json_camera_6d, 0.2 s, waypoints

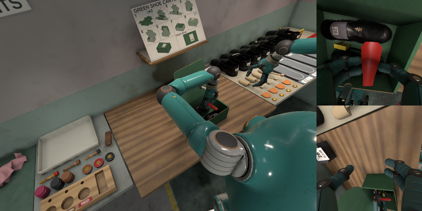R 581 -160 963, -18 54 82, 30 83 -48, 66, tips 0 -42 146, 12 42 146, -12 40 146. L 317 1 964, 14 72 68, 77 -51 38, 28, tips 0 24 130, 12 -21 131, -12 -20 130. Base. Camera 824, -14 -70 -70
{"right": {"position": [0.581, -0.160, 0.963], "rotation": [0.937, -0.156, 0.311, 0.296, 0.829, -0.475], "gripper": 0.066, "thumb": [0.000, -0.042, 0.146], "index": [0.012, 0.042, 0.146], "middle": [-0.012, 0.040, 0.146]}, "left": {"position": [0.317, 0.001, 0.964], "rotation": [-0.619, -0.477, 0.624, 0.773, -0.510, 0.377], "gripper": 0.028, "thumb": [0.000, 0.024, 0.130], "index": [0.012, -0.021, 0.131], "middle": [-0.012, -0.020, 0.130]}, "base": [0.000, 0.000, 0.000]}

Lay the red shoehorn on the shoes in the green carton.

{"right": {"position": [0.581, -0.160, 0.963], "rotation": [0.937, -0.156, 0.312, 0.296, 0.829, -0.475], "gripper": 0.066, "thumb": [0.000, -0.043, 0.145], "index": [0.012, 0.042, 0.146], "middle": [-0.012, 0.041, 0.146]}, "left": {"position": [0.323, 0.020, 0.992], "rotation": [-0.622, -0.481, 0.618, 0.770, -0.518, 0.372], "gripper": 0.013, "thumb": [0.000, 0.020, 0.129], "index": [0.012, -0.017, 0.130], "middle": [-0.012, -0.017, 0.129]}, "base": [0.000, 0.000, 0.000]}
